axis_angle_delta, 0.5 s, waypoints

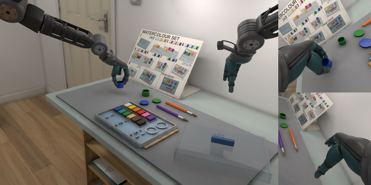R 286 -309 179, -1 0 -100, 99 14 -1, 96, tips 15 -12 123, 21 106 124, 4 106 125, -13 107 122. L 406 173 67, 0 1 -100, -88 48 1, 29, tips 15 -25 124, 24 -69 125, 6 -68 125, -10 -41 57. Base. Camera -618 -257 507, 87 28 -41, 32 -95 3

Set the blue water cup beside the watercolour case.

right position: 0.0 0.0 0.0
left position: -9.6 -10.7 0.0; rotation: -0.59 0.27 -0.76 0.1; gripper: 1.4; thumb: 0.1 -1.4 -0.3; index: -0.1 0.7 -0.1; middle: 0.0 0.7 -0.2; ring: 0.0 -0.1 -0.1
base: 0.0 0.0 0.0
